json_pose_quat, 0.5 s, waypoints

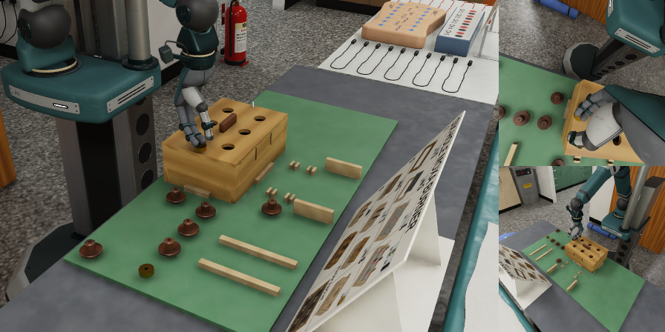R 183 490 145, 28 54 -80, -37 -71 -60, 30, tips 15 24 124, 24 69 125, 7 69 125. Base. Camera 990 968 664, -77 -36 -53, -44 90 3
{"arm": {"position": [0.183, 0.490, 0.145], "rotation": [0.309, -0.921, 0.224, -0.075], "gripper": 0.030, "thumb": [0.015, 0.024, 0.124], "index": [0.024, 0.069, 0.125], "middle": [0.007, 0.069, 0.125]}, "base": [0.000, 0.000, 0.000]}

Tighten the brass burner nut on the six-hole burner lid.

{"arm": {"position": [0.183, 0.491, 0.134], "rotation": [0.308, -0.922, 0.224, -0.075], "gripper": 0.032, "thumb": [0.015, 0.024, 0.125], "index": [0.023, 0.071, 0.126], "middle": [0.006, 0.072, 0.126]}}
